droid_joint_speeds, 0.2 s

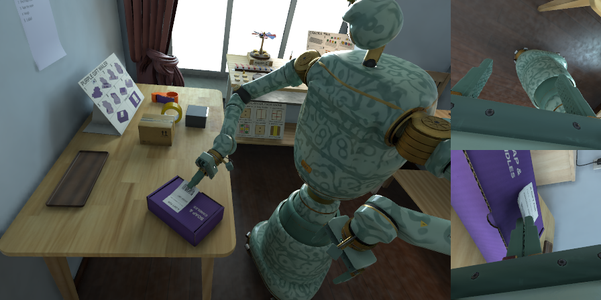R joints 50 39 -80 97 -6 -32 -6, 566 -93 836, 77 48 -42, 36 22 91, 0. L joints 90 89 -99 136 105 -83 69, 323 329 930, 7 -16 -98, -4 -99 16, 93. Torso joints 325. Base. Camera 746 528 1516, -34 -71 -61, -93 35 11

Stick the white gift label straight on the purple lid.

[-0.09, -0.04, 0.04, -0.08, -0.13, 0.06, 0.03, 1.00, 0.00, 0.00, 0.00, 0.00, 0.00, 0.00, 0.00, 0.15, 0.000, 0.000, 0.000, 0.00]
